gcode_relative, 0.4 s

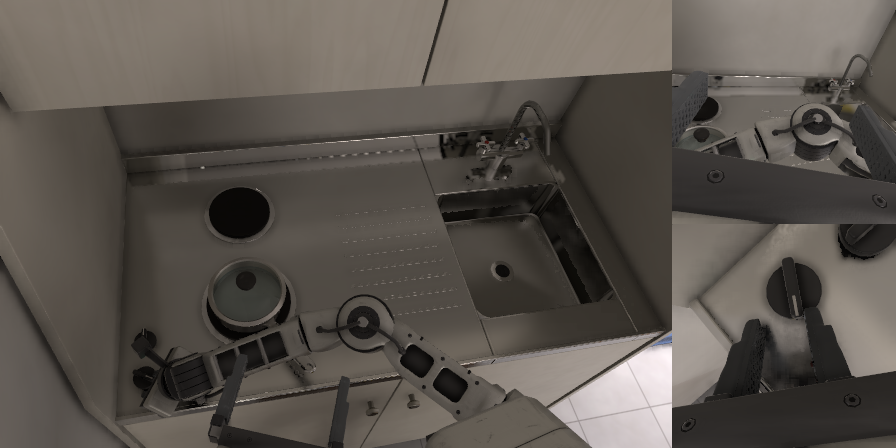R 642 -15 27, 51 14 -85, 27 -96 0, 32. L 364 -69 445, 40 -91 -9, -92 -40 0, 110. Camera 258 87 1039, 26 -51 -82, -82 -56 9

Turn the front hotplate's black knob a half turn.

T1 G91 G1 X1.6 Y12.1 Z0.0 A-0.3 B-0.1 C-14.3 S31.6
